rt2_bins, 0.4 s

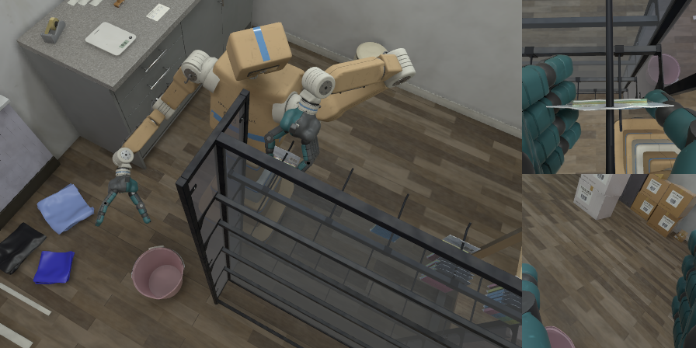R 631 -264 902, 81 54 -23, 59 -72 38, 156, tips 0 -96 181, 43 93 184, 14 93 184, -14 93 184, -43 93 184. L 314 273 1363, 60 0 -80, 0 -100 0, 75, tips 0 53 180, 43 -47 183, 14 -47 183, -14 -48 183, -43 -47 183. Camera 895 418 2385, -44 -17 -88, -46 88 6

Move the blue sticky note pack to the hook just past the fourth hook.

0 128 128 128 128 128 128 0 128 128 128 128 128 128 128 128 128 128 128 128 128 128 128 127 128 128 128 128 128 157 128 128 128 128 128 128 128 128 128 128 128 128 128 128 128
